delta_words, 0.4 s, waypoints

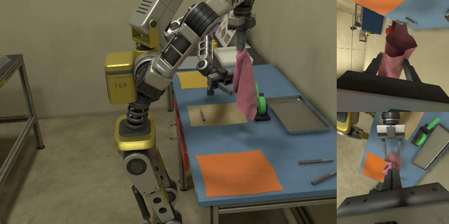R 248 437 1409, 0 100 0, 72 0 70, 2. L 235 616 1420, 52 17 -84, 85 0 53, 58. Base. Camera 1713, -3 44 90, 100 6 0

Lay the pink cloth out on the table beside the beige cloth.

R tipaway 0 close 2 L near 1 B500500500
